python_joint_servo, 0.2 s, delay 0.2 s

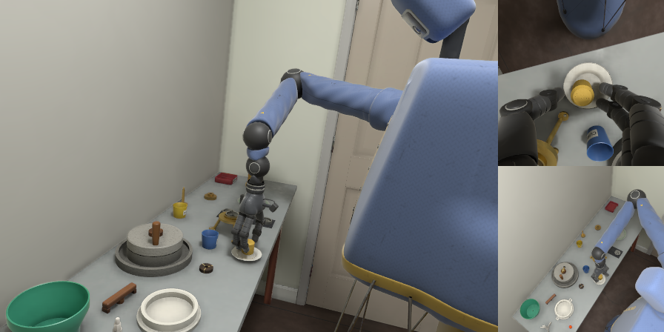R joints 100 25 -117 130 -67 -8 103, 515 -61 49, -1 1 -100, 2 100 1, 58, tips 0 -41 177, 15 40 178, -15 39 178. Torso joints 685. Base. Camera 27 869 579, 47 -84 -25, -85 -51 11
arm.servo_j([1.737, 0.439, -2.044, 2.276, -1.162, -0.136, 1.789])
arm.gripper.move(0.058)
arm.move_thumb(0.000, -0.041, 0.177)
arm.move_index(0.015, 0.040, 0.178)
arm.move_middle(-0.015, 0.039, 0.178)
torso.move(0.685)
base.move(0.000, 0.000, 0.000)

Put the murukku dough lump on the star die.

arm.servo_j([1.731, 0.438, -2.046, 2.274, -1.160, -0.144, 1.787])
arm.gripper.move(0.053)
arm.move_thumb(0.000, -0.036, 0.177)
arm.move_index(0.015, 0.036, 0.178)
arm.move_middle(-0.015, 0.035, 0.178)
